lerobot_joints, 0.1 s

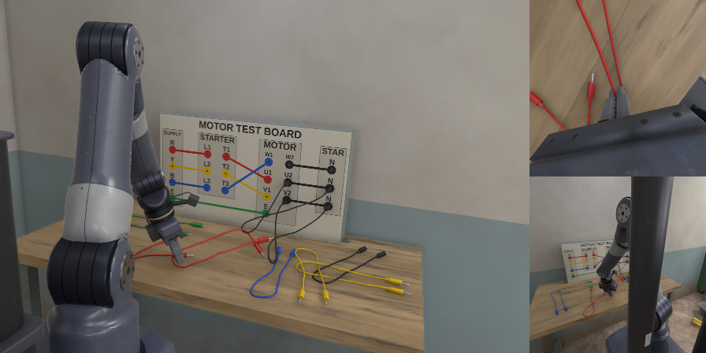R joints -18 24 116 -33 34 87, 415 42 27, 26 -24 -94, -68 -73 0, 2. Torso joints 392. Base. Camera -459 -458 503, 92 30 -25, 32 -94 5
{"j1.pos": -17.7, "j2.pos": 23.5, "j3.pos": 116.4, "j4.pos": -33.0, "j5.pos": 34.1, "j6.pos": 87.1, "grip.pos": 2, "t1.pos": 391.9, "forward.pos": 0.0, "left.pos": 0.0, "turn_left.pos": 0.0}

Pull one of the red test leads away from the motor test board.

{"j1.pos": -21.4, "j2.pos": 20.7, "j3.pos": 120.7, "j4.pos": -33.0, "j5.pos": 37.0, "j6.pos": 98.4, "grip.pos": 0, "t1.pos": 391.9, "forward.pos": 0.1, "left.pos": 0.0, "turn_left.pos": 0.0}
